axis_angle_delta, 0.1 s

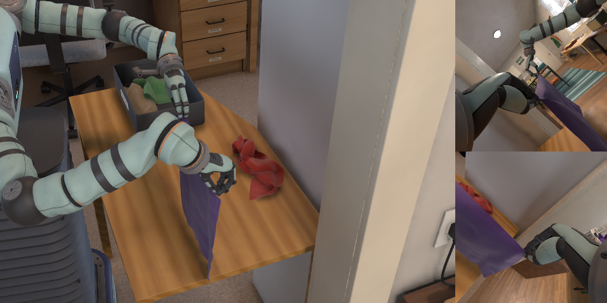R 517 -503 1100, -2 8 -100, 98 18 0, 0, tips 12 38 102, 17 44 105, 4 42 103. L 485 -235 1100, 10 -57 -82, -14 80 -58, 0, tips 13 -39 102, 17 -45 104, 4 -44 104. Base. Camera 367 -1332 1877, 16 76 -63, 98 -20 0

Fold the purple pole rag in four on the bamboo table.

right position: 1.8 0.3 0.7; rotation: -0.07 -0.98 -0.19 0.3; thumb: 0.3 1.4 -0.7; index: 0.0 -1.3 -0.6; middle: 0.0 -0.2 -0.1
left position: 1.9 0.3 0.6; rotation: -0.23 -0.55 0.80 0.2; thumb: 0.2 -1.2 -0.6; index: -0.1 1.0 -0.4; middle: 0.0 0.3 -0.2
